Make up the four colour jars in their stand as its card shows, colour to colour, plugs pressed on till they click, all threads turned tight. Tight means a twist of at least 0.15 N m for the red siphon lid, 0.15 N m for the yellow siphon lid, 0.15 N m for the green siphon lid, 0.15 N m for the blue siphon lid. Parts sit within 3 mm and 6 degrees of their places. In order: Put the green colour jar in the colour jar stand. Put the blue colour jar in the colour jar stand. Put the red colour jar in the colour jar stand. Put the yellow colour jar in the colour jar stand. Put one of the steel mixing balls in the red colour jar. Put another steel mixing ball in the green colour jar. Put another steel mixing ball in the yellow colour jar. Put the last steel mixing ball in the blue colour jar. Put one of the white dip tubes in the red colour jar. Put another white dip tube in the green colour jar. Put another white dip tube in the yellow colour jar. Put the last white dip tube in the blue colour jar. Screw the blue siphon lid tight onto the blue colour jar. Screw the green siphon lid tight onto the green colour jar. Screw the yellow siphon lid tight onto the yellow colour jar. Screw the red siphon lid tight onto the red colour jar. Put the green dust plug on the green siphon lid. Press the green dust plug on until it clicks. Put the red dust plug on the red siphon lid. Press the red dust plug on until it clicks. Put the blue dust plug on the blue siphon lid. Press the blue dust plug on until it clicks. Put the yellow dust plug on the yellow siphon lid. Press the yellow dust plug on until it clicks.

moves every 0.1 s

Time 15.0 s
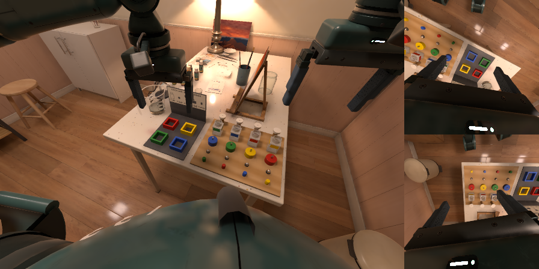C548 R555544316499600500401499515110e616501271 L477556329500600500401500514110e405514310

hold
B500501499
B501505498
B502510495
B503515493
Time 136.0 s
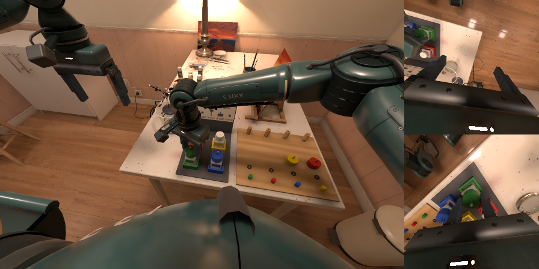C548 R489603328500600500417499555038e560528309 L436556335500600500401500514110e381524289

R499500500500556501500
R499500500500558500500
R499500500500558500500
R499500500501558501500
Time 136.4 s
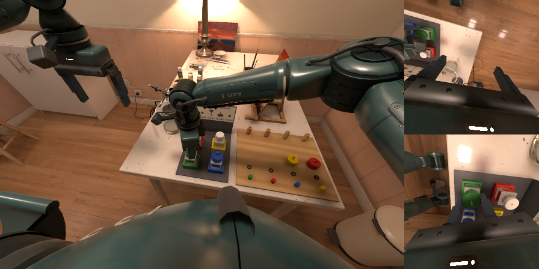C548 R489604328500600500482500598038e558525309 L436557335500600500401500514110e380524289

R500501501501558501500
R500501501501558501500e497490498
R500501501500559500500
R500501501500558500500
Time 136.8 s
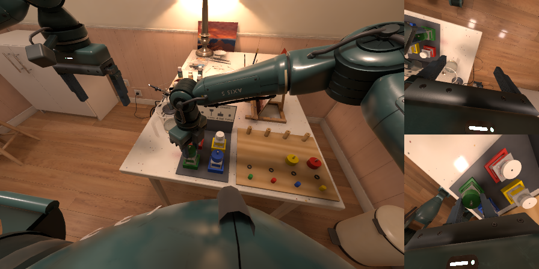C548 R489603328499600500561501579038e557522308 L436556335500600500401500514110e381524289

R500501501500558500500
R500501501501559500500
R500501501501559499500
R500501501500558499500
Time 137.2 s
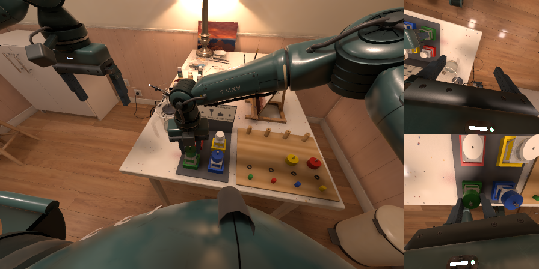C548 R489603328499600500600501498038e556518307 L436556335500600500401500514110e381524289

R500501501500558500500e493488497
R500501500500559500500
R500501500500559500500
R500501500500558500500
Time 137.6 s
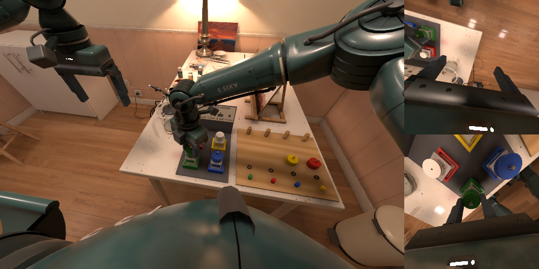C548 R489604328499600500566500425038e553514306 L436557335500600500401500514110e381524289

R500501500500558500500
R500501500500555500510
R500501500500535500500
hold
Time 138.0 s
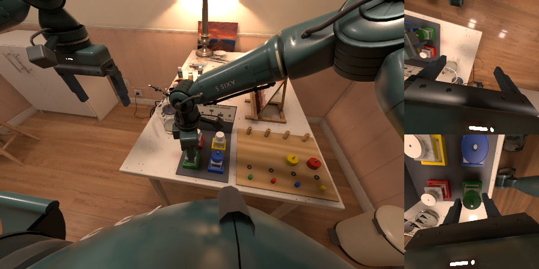C548 R489604328499600500511500401048e550510304 L436557335500600500401500514110e381524289

R499500500500502500500
hold
R500500500
hold
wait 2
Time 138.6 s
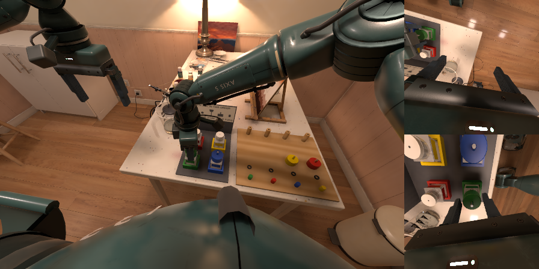C548 R489604328499600500509500400048e550510304 L436557335500600500401500514110e381524289

R500500500500477500500
R500500500500454500500
R500500500500443500500
R501500500501442500500
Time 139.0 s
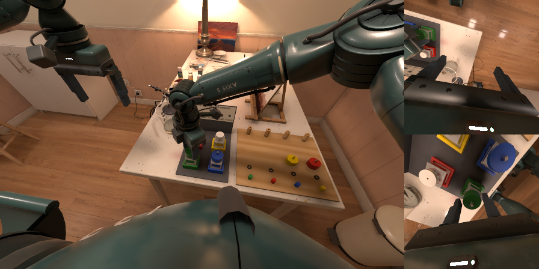C548 R489604328499600500557500418048e552513306 L436557335500600500401500514110e381524289

R501500500500442500500
R500500500500442500500
R500500501500441500500
R500500500500441500500
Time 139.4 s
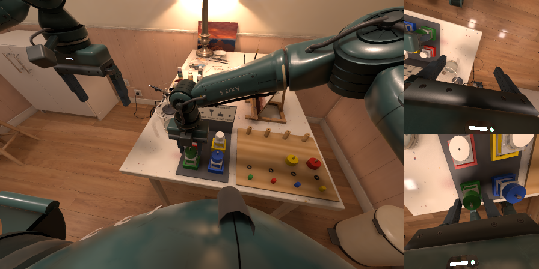C548 R489604328499600500599501487048e555518307 L436557335500600500401500514110e381524289

R500500500500442500500
R500500500500442500500
R501501500500442500500e504506501
R500500500500442500500
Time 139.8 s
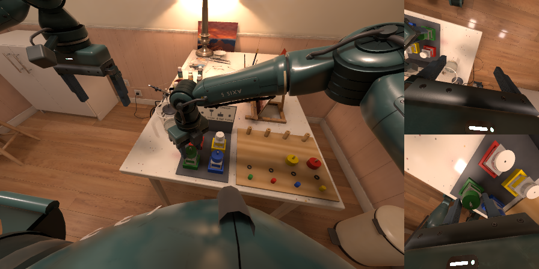C548 R489604328499600500569500572048e557522308 L436556335500600500401500514110e381524289

R500500500500442500500
R500500500500442500500
R501500500500442500500
R500500500500442500500
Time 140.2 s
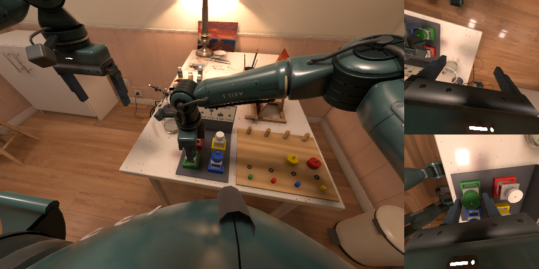C548 R489604328499600500493500600048e559525309 L436556335500600500401500514110e381524289

R500500500500442500500
R500501500500441500500
R500500500500441500500e502502500
R500500501500445500500
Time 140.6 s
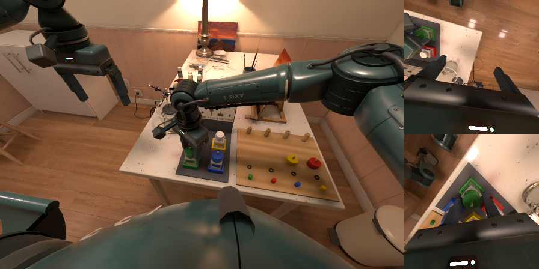C548 R489604328499600500428499570048e560527309 L436556335500600500401500514110e381524289

R500500500500465499500
hold
R500500500500498500500
R500500500500500500482
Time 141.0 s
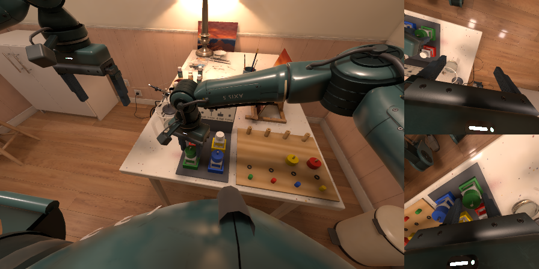C548 R489604328499600500410499544048e560528309 L436556335500600500401500514110e381524289

hold
hold
hold
R500500500500504500500
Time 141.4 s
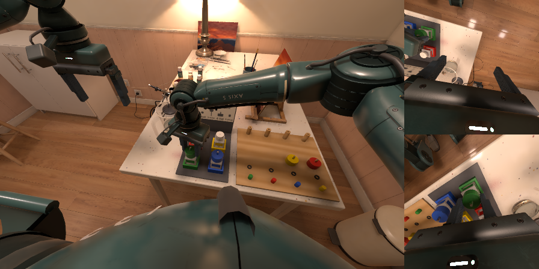C548 R489604328499600500411499545038e560528309 L436556335500600500401500514110e381524289

R500500500500523500500
R500500500500544500500
R500500500500556500500
R500501500500558500500
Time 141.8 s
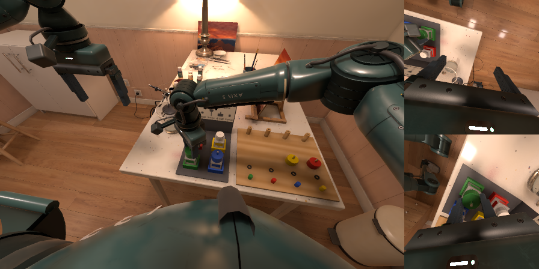C548 R489604328500600500444500583038e559527309 L436556335500600500401500514110e381524289

R500501500501558500500
R500501501501559500500
R500501501501559501500e497491499
R500501501501558501500
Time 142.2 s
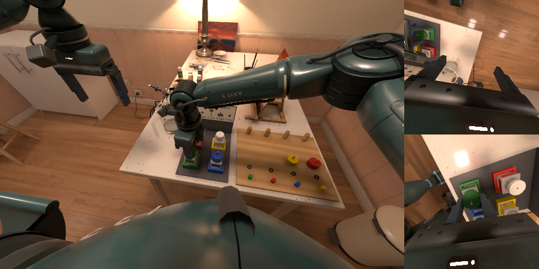C548 R489604328499600500534501594038e558524309 L436556335500600500401500514110e381524289

R500501501501558500500
R500501502501559500500
R500501502501558500500
R500501502501558500500
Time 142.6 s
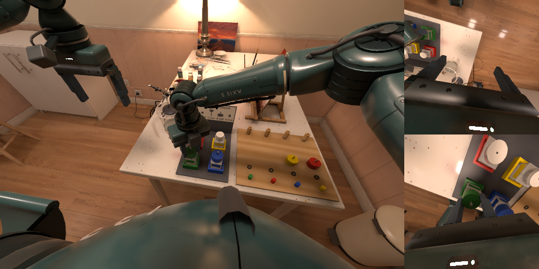C548 R489604328499600500592501539038e557521308 L436557335500600500401500514110e381524289

R500501502501559500500e494488497
R500501502501559500500
R500501502501558500500
R501501501500558500500
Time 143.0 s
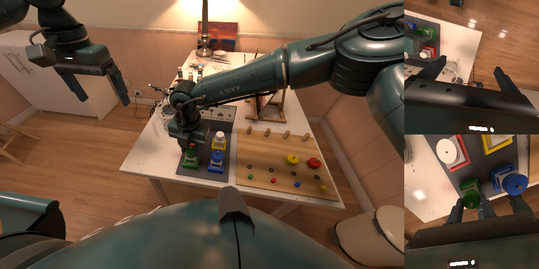C548 R489604328499600500594501467038e555517307 L436556335500600500401500514110e381524289

R501501501500558500500
R501501501500559499500
R500501500500561499500
R500501500500556500500
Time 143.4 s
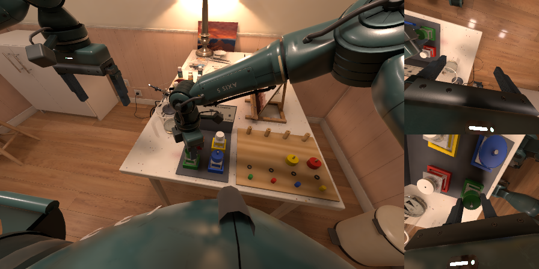C548 R489604328499600500541500409039e552513305 L436556335500600500401500514110e381524289

R500501500500538500500
R500501500500516500500
hold
hold
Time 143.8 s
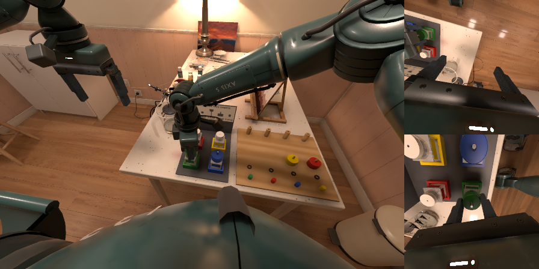C548 R489604328499600500510500401038e550511305 L436556335500600500401500514110e381524289

R500501500500502500510
hold
R500500500500501500500
R500500500
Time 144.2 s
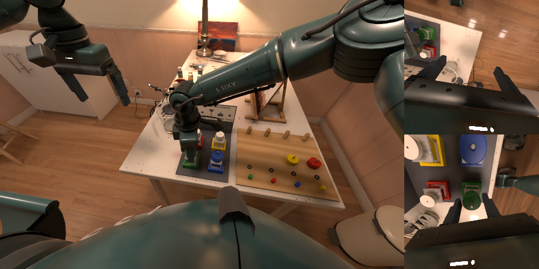C548 R489604328499600500509500400048e550511305 L436556335500600500401500514110e381524289

R500498500500497500500
R500489500500485500500
R502479500500470500500
R512476501500460500500
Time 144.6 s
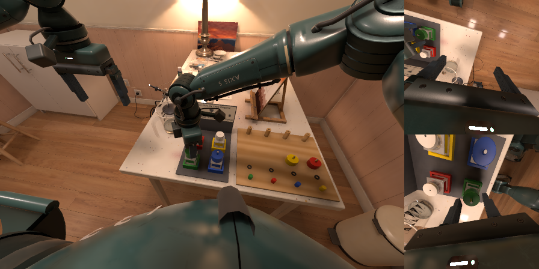C548 R490599328499600500537501407048e552510304 L436556335501600500401500514110e381524289

R523479501500455500512
R535486501500450500500
R541492500500446500500
R545497500500443500500e544502494
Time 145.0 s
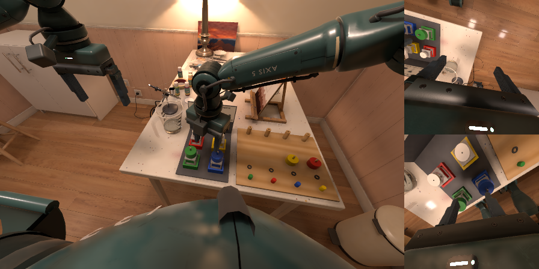C548 R504594329499600500589501455060e568509304 L436556335501600500401500514110e381524289

R545499500500443500500
R545501500500444499500
R545502501500443499500
R545504501500443499500
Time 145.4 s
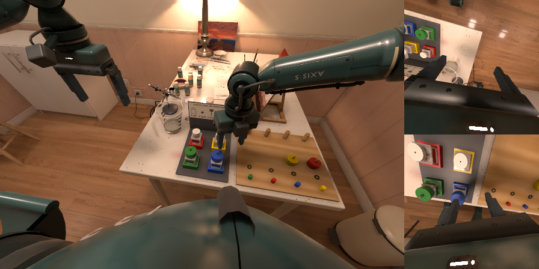C548 R523594329499600501594500534060e586512300 L436556335501600500401501514110e381524289

R545504500500443499500
R544505500500443499500e535510483
R545506501499443499500e534509481
R545507501499443499500e532510480
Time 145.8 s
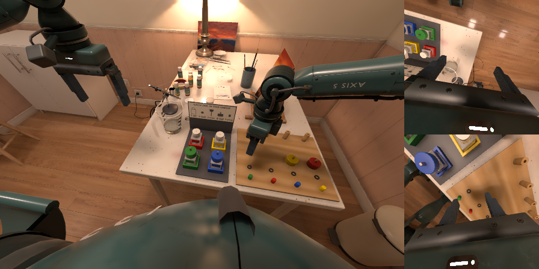C548 R542596330500600500540500592060e601516293 L436556335501600500401501514110e381524289

R544508500499443500500e530511479
R544510500499443500500e528511478
R544510500500443500500e525512478
R544511500500443499500e523512478
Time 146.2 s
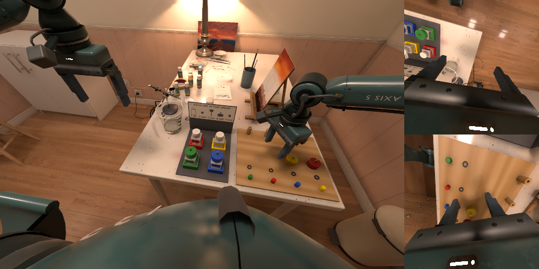C548 R560600330499600500461499592060e614521284 L436557335501600500401500514110e381524289

R543513500500443499500e520511479
R541515501499444500500e517511481
R539516501499446500500e514511483
R531516500500455500500e511510486
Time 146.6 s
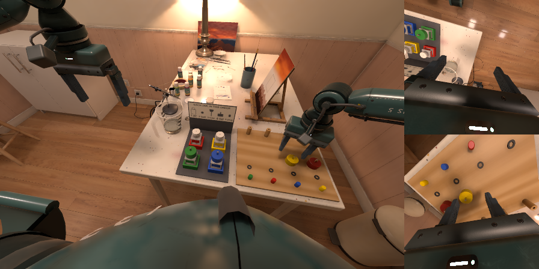C548 R577606331500600500408500539060e621526276 L436556335500600500401500514110e380524289

R521514500500466499500
R511508500500481499500
hold
hold
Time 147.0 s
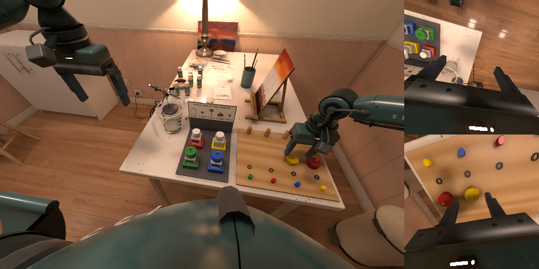C548 R581609331500600500401500516060e623528274 L436556335500600500401500514110e381524289

hold
R499507501500500500490
R499515502
R500520502
R500520501
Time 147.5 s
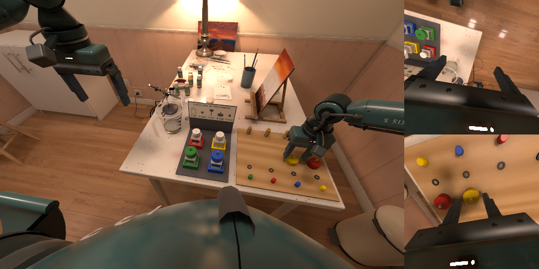C548 R581614331500600500401500516050e622530275 L436556335500600500401500514110e381524289

R500514500
R500507500501500501500
hold
R500500500500500500500
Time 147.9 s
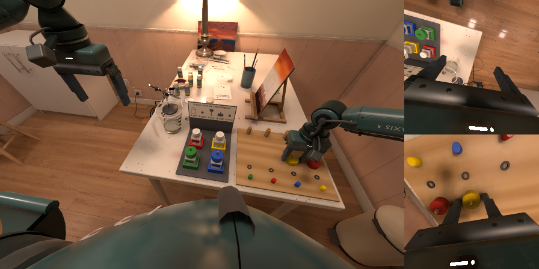C548 R581618331500600501401499516050e622532276 L436556335500600500401500514110e381524289

hold
R500500500500500500484
hold
hold
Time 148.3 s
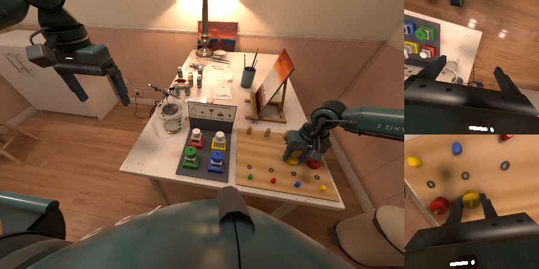C548 R581618331500600501401500516039e622532276 L436556335500600500401500514110e381524289

hold
R500498500
R500493500
R493486502500497500500
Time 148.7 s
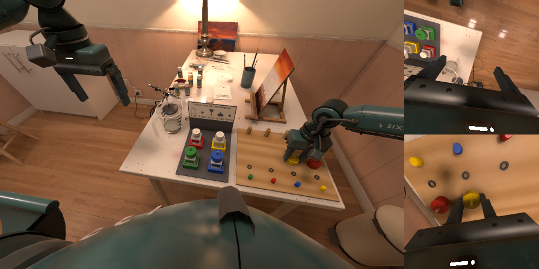C548 R581616331500600501401500516038e622532275 L436556335500600500401500514110e381524289

R480479505500491500500
R466475508500485500500
R457475511500482500500e479486525
R451478513500480500500
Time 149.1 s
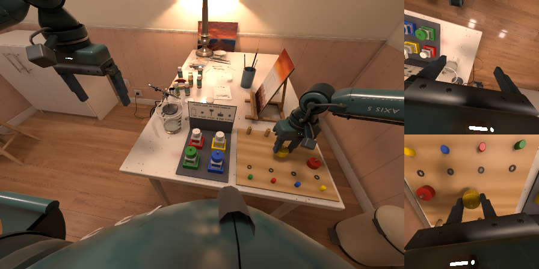C548 R566607335500600501400500494038e617527281 L436556335500600500401500514110e381524289

R448480514500480500500
R447482514500480500500
R448483514500480500500
R447486514500480501500
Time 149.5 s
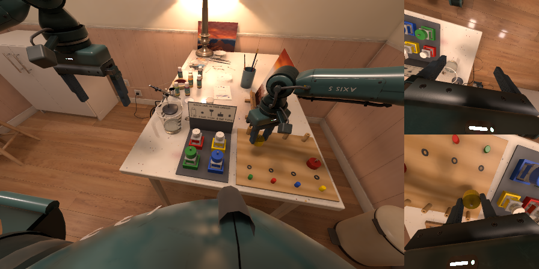C548 R547600340500600501405500469038e604524294 L436557335500600500401500514110e381524289

R447488514500480501500e460496525
R447491513500480500500e456497524
R448494514500481500500e456501521
R454499512500483500500e460505517
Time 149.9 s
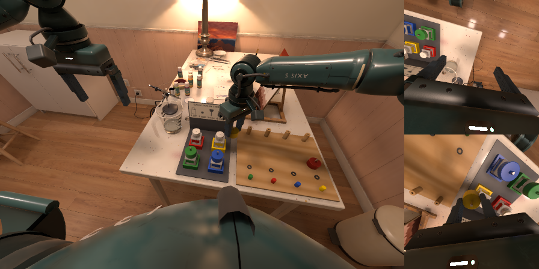C548 R522596345499600500419499441038e586524303 L436556335500600500401500514110e381524289

R465504509500487500500e468506512
R479505505500492500500
hold
R499501501501499501500
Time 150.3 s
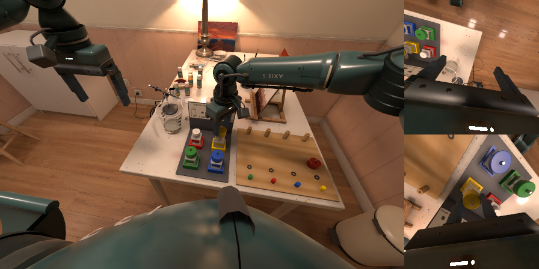C548 R515597347500600500425500433038e576526306 L436556335500600500401500514110e381524289

hold
hold
R500505501
R500510502
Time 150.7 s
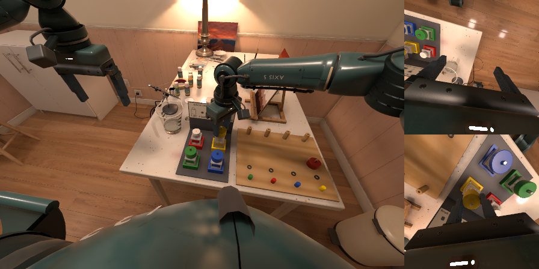C548 R515599347499600500426500433038e577526306 L436556335500600500401500514110e381524289

R500513502
R500512501
R500509500
R500506500500504499500
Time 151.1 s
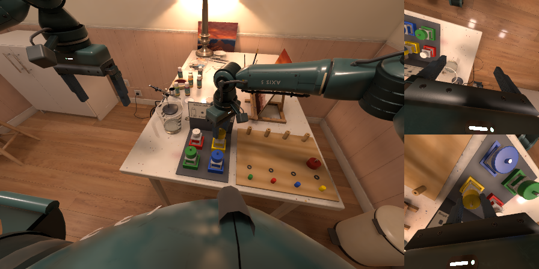C548 R515602348499600501425500433039e576528307 L436556335501600500401500514110e381524289

R500506500500523499500
R501506499499543500500
R501504500500554500500
R501502500500557500500e497493500
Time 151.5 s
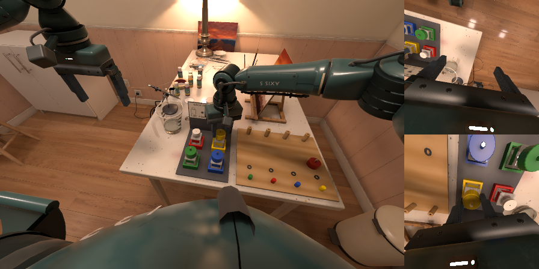C548 R515603348500600501401500487039e576528307 L436556335500600500401500514110e381524289

R500502500500557500500
R501502500500557501500
R500502500500558501500
R500502500500557501500
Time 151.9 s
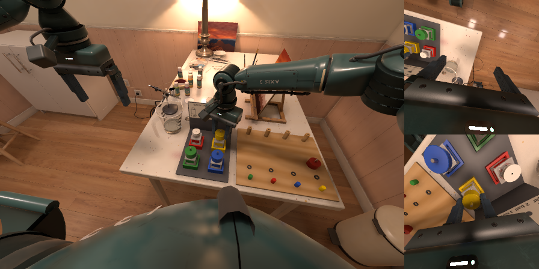C548 R515603348500600500416499554038e575525307 L436556335500600500401500514110e381524289

R500502500500557500500
R500501500500557500500e497492499
R500501500500558500500
R500502500501557500500
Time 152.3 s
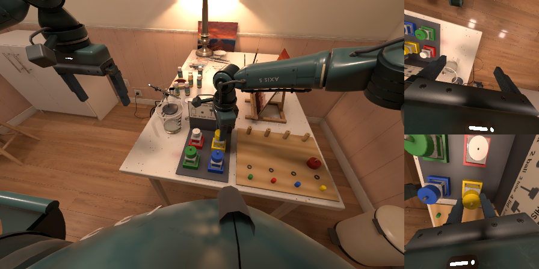C548 R515603348500600500492500600038e573523307 L436556335500600500401500514110e381524289

R500501500501557500500
R500501500501557501500e495491500
R500502500500557500500
R500501500500557500500
